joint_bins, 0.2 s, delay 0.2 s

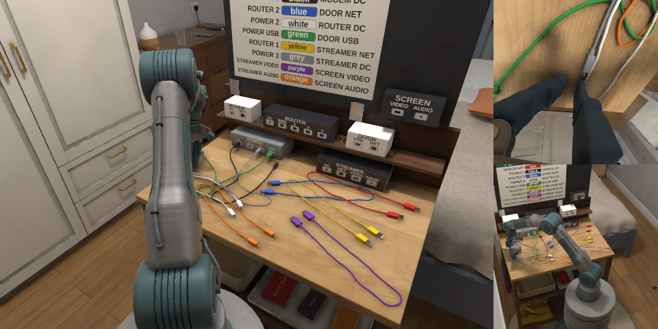R joints -29 42 82 13 68 -61, 524 331 19, -26 9 -96, -96 9 27, 19. Torso joints 22. Base. Camera -217 -268 645, 74 37 -56, 42 -91 -5

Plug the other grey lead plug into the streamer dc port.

126 124 135 129 124 129 55 128 128 128 128
